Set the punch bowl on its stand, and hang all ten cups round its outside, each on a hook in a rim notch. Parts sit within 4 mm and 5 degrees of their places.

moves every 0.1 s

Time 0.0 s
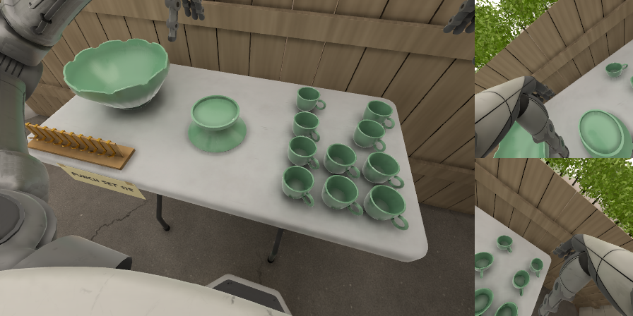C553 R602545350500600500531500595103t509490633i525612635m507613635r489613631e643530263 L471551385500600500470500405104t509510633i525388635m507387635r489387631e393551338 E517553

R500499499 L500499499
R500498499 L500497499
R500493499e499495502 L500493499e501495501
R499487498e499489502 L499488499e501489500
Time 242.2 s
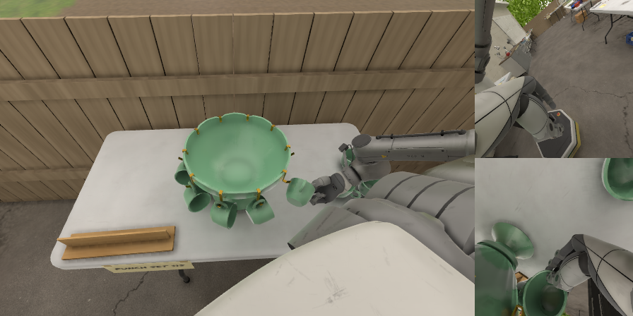C550 R550652339403496475497600496000t517542634i526555635m507557635r489546560e633561304 L374592271500600500473500596021t514475634i516424635m507453580r489457571e355518216 E462550

R490501506497500498500t500516494
R488503507497500497500t500516494
R489504506t500516494
R490503505500500499500t500516494
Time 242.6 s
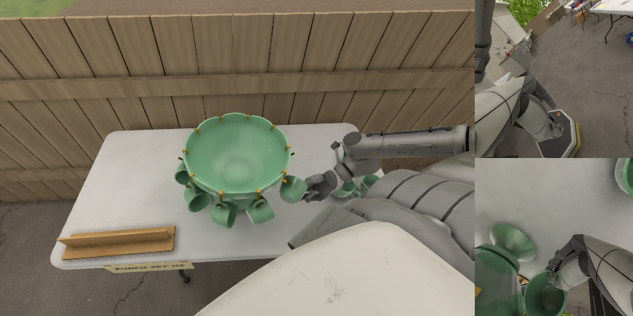C550 R546654342403498475500600492000t517542634i526555635m507557635r489546560e631562309 L374592271500600500473500596021t514475634i516424635m507453580r489457571e355518216 E462550

R491503504t500516494
R492504503t500516494
R493505503t500516494
R494505502t500516494
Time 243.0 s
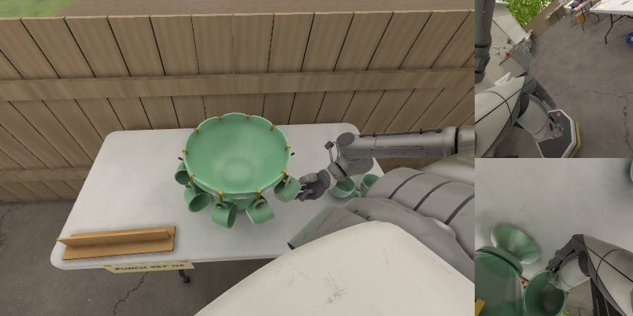C550 R542656344403498475500600492000t517542634i526555635m507557635r489546560e630566311 L374592271500600500473500596021t514475634i516424635m507453580r489457571e355518216 E462550

R496505501t500516494
R498505500t500516494
R499504499t500516494
R499502499t500516494
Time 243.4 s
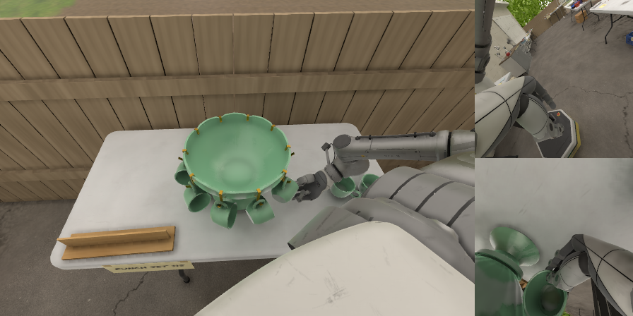C550 R541659345403498475500600492000t517542634i526555635m507557635r489546560e629569311 L374592271500600500473500596021t514475634i516424635m507453580r489457571e355518216 E462550

Rt500516494
R500499499t500516494i498494498
Rt500516494
Rt500516494i498493497
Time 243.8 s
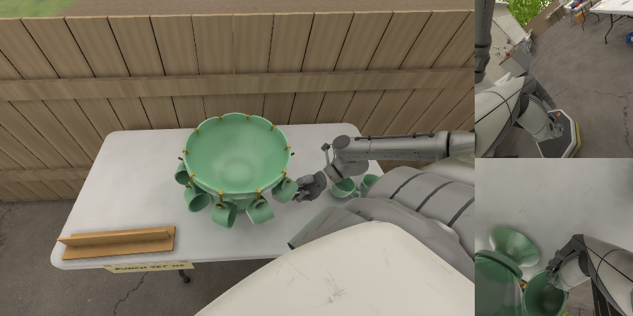C550 R541659345403498475500600492000t517542634i526555635m507557635r489546560e629569311 L374592271500600500473500596021t514475634i516424635m507453580r489457571e355518216 E462550

R500499499t500512496i499495498m499493497
R500500499t500504499i500498499m500498499
Rt500499500i500501500m500501500
hold
